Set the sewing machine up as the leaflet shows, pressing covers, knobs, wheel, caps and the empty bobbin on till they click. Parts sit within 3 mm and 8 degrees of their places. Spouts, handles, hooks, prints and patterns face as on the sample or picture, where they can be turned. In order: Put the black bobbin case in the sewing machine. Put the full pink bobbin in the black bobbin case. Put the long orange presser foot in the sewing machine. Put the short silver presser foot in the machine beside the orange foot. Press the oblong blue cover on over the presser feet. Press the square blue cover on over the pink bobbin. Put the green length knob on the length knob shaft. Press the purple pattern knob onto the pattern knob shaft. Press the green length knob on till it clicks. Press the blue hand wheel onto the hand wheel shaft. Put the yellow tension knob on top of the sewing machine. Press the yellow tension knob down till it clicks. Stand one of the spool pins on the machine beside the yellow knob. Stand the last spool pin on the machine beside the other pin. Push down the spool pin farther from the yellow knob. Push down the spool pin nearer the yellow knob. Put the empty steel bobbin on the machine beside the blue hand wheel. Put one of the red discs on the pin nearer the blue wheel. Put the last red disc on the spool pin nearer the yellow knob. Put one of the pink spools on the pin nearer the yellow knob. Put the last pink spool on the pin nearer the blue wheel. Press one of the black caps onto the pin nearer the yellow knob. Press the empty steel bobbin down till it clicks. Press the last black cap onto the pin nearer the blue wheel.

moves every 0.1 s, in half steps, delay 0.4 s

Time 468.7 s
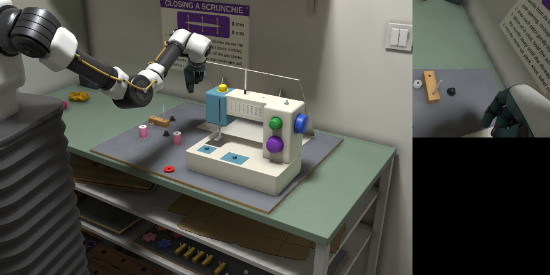C525 R480644665494600500484499599008t517530606i518564608m507543574r490540566l478539559e440613581

R429540539506508496500
R447532524504506497500
R473516511
hold
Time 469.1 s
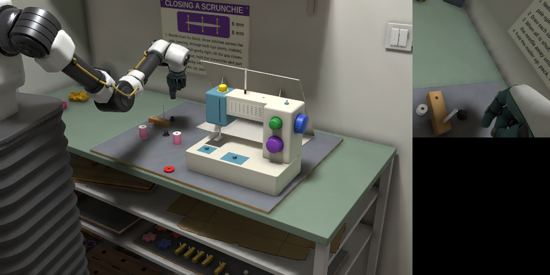C525 R460655679497600505489495599008t517530606i518564608m507543574r490540566l478539559e422619588

hold
hold
R496496498
hold
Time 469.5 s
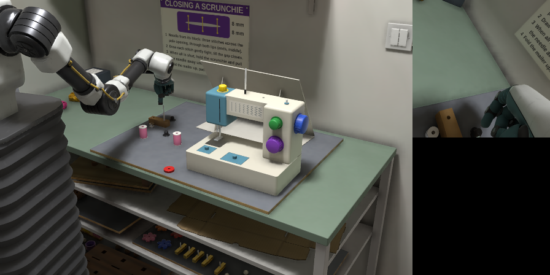C525 R452661684499600507492493599008t517530606i518564608m507543574r490540566l478539559e416621589

hold
hold
hold
hold
hold
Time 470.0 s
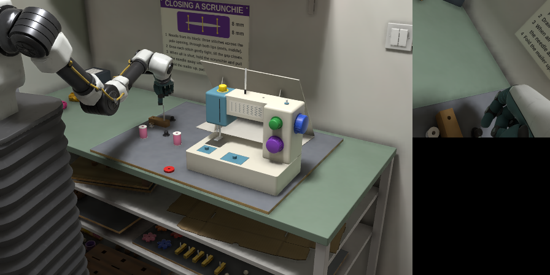C525 R452661684499600507492493599008t517530606i518564608m507543574r490540566l478539559e416621589

hold
hold
hold
hold
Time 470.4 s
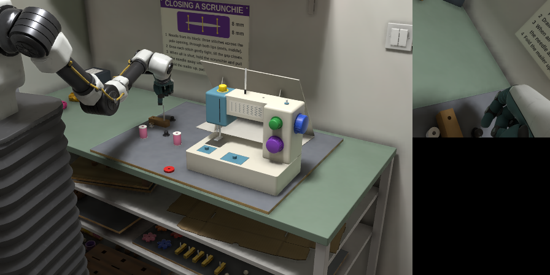C525 R452661684499600507492493599008t517530606i518564608m507543574r490540566l478539559e416621589

hold
hold
hold
hold
hold
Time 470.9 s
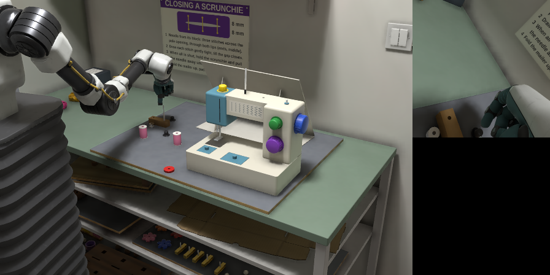C525 R452661684499600507492493599008t517530606i518564608m507543574r490540566l478539559e416621589

hold
hold
hold
hold
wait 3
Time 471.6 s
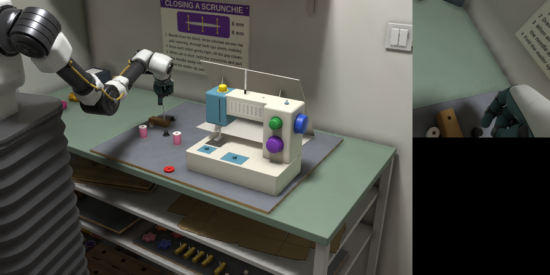C525 R452661684499600507492493599008t517530606i518564608m507543574r490540566l478539559e416621589

R503510504
R508526506
R513542510
R513546510501500498500
R509540509
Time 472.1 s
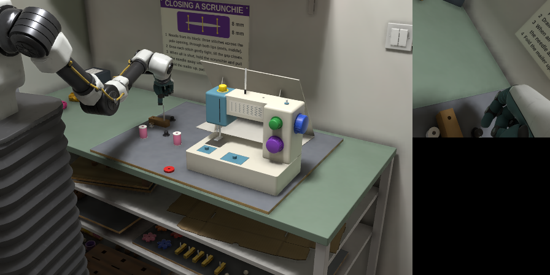C525 R452661684499600507492493599008t517530606i518564608m507543574r490540566l478539559e416621589

R505532504
R500524500
R499524497
hold
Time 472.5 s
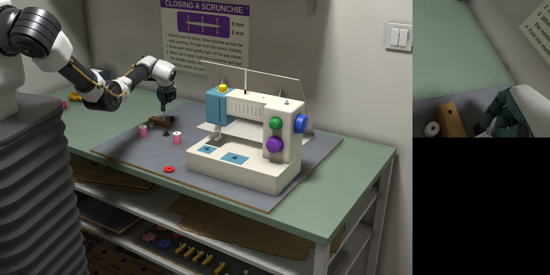C525 R455671686499600507492493599008t517530606i518564608m507543574r490540566l478539559e418618592

R498504499
hold
hold
hold
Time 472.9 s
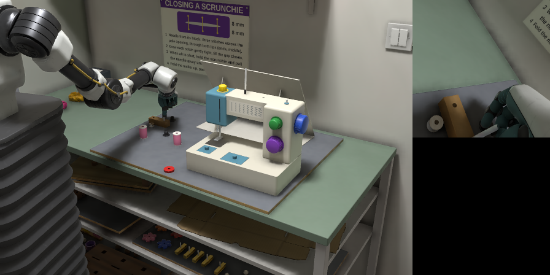C525 R455675686499600507492493599008t517530606i518564608m507543574r490540566l478539559e418617592

hold
hold
R498496499
hold
hold
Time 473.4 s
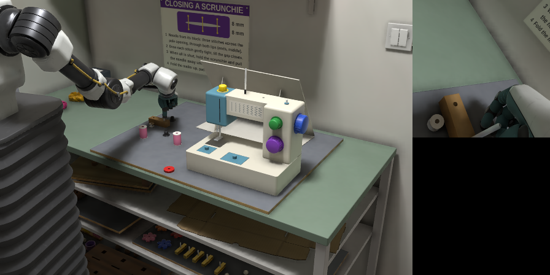C525 R455676687499600507492493599008t517530606i518564608m507543574r490540566l478539559e418617593

hold
hold
hold
R498496499
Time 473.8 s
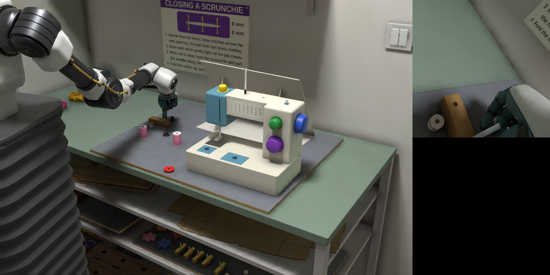C525 R455676687499600507492493599008t517530606i518564608m507543574r490540566l478539559e418617593

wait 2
Rt500502500i500497500
Rt500505500i500495500
Ri500495500
Ri501495500
Ri501495500
R498496499t500501500i501495500
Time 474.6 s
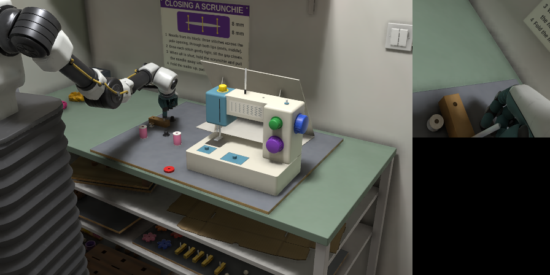C525 R455676687499600507492493599008t517531606i518564608m507543574r490540566l478539559e418617593

Rt500497500i500495499
Rt500499500i500498499
Rt500501499i500498499m500500498r500500498l501500499
Rm500500497r500500497l501500497
